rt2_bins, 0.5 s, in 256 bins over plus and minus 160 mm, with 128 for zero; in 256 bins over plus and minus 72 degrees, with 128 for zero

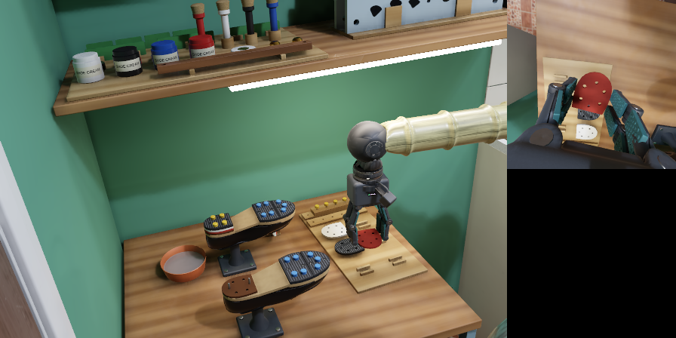R 605 18 130, 0 -1 -100, 16 99 -1, 59. Base. Camera -201 464 792, 86 -20 -46, -28 -96 -10

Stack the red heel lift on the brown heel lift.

0 117 214 168 128 128 85 132 128 128 128
